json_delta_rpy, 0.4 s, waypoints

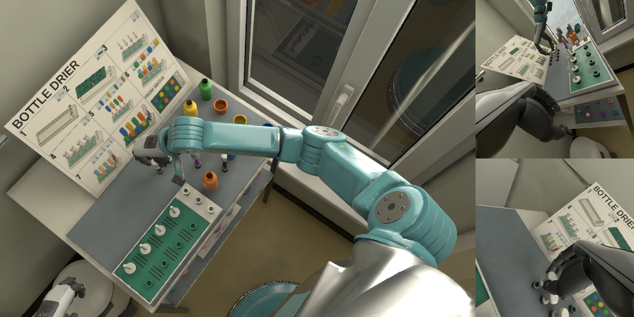R 576 -200 76, 1 0 -100, 96 28 0, 16, tips 15 30 124, 21 62 125, 4 62 125. L 521 165 82, 0 0 -100, -44 90 0, 30, tips 15 -24 125, 21 -69 126, 4 -69 125. Base. Camera 216 -3 1035, 18 -31 -93, -85 -53 1

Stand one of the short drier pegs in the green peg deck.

{"right": {"position": {"x": -21.7, "y": 34.9, "z": 59.2}, "rotation": {"roll": -0.2, "pitch": 0.2, "yaw": 2.2}, "grip": 0.02, "thumb": {"thumb_x": 0.2, "thumb_y": 4.4, "thumb_z": -0.9}, "index": {"index_x": 0.1, "index_y": -2.9, "index_z": -0.8}, "middle": {"middle_x": 0.1, "middle_y": -0.6, "middle_z": -0.7}}, "left": {"grip": 0.32, "thumb": {"thumb_x": -0.1, "thumb_y": -0.1, "thumb_z": 0.0}, "index": {"index_x": 0.0, "index_y": -0.4, "index_z": 0.0}, "middle": {"middle_x": 0.0, "middle_y": -0.1, "middle_z": 0.0}}}
